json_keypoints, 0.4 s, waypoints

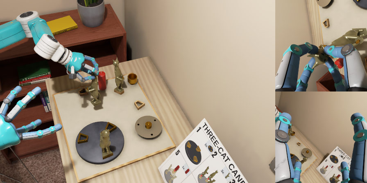R 404 -171 483, 74 67 -7, 63 -73 -25, 126, tips 0 -73 123, 72 0 123, 0 72 123, -72 0 123. L 551 183 243, 71 -2 -70, -50 -72 -49, 20, tips 0 16 121, 17 0 121, 0 -17 121, -18 0 122. Base. Camera 555 -640 1024, 14 66 -74, 98 -18 2
{"right": {"points": [314.8, -251.3, 491.2, 357.7, -117.9, 500.7, 450.3, -225.0, 464.7], "thumb": [0.0, -72.5, 123.2], "index": [72.4, 0.0, 123.3], "middle": [0.0, 72.4, 123.3], "ring": [-72.4, 0.0, 123.3]}, "left": {"points": [465.8, 185.5, 327.4, 541.4, 168.4, 233.7, 561.3, 196.7, 252.9], "thumb": [0.0, 16.0, 120.9], "index": [16.6, 0.0, 120.5], "middle": [0.0, -17.0, 120.9], "ring": [-18.2, 0.0, 121.7]}, "base": [0.0, 0.0, 0.000]}

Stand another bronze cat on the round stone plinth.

{"right": {"points": [314.8, -251.6, 491.1, 357.5, -118.1, 500.7, 450.2, -225.1, 464.7]}, "left": {"points": [499.1, 89.6, 329.3, 579.8, 89.9, 239.6, 589.2, 109.2, 251.5], "thumb": [0.0, 7.7, 116.6], "index": [3.2, 0.0, 114.0], "middle": [-3.0, -2.9, 113.9], "ring": [-0.2, 0.0, 111.7]}}
